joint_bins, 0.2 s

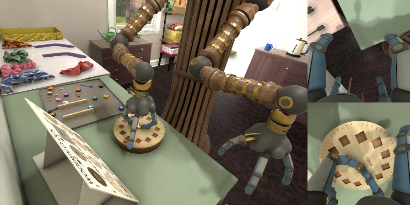R joints 30 46 -84 91 46 -95 -52, 643 -42 48, 0 0 -100, -31 95 0, 20, tips 0 -19 163, 141 0 162, 1 20 164, -141 0 162. L joints -30 45 78 98 -45 -104 33, 629 439 106, 0 0 -100, 0 -100 0, 195, tips 0 110 179, 110 0 179, 0 -110 179, -110 0 179. Torso joints 431. Base. Camera 1187 284 603, -76 -37 -54, -50 86 10

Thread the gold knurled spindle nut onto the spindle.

126 116 143 128 115 120 200 21 128 128 128 128 128 128 128 128 128 128 128 128 128 128 128 128 128 128 128 255 128 128 128 128 128 128 128 128 128 128 128 128 129 128 128 128
